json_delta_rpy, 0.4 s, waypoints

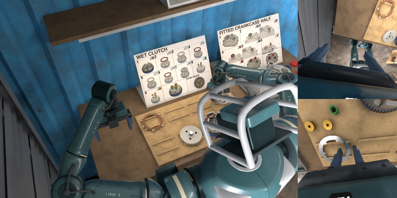R 543 -280 47, 0 -1 -100, -12 99 -1, 32. L 336 319 338, 0 -1 -100, 0 -100 1, 110. Base. Camera -271 389 1126, 65 -23 -73, -39 -92 -6

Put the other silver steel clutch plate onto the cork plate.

{"right": {"position": {"x": 0.1, "y": -0.7, "z": -16.9}, "rotation": {"roll": 0.0, "pitch": 0.0, "yaw": -0.2}}, "left": {"position": {"x": -0.2, "y": -0.1, "z": 0.0}}}
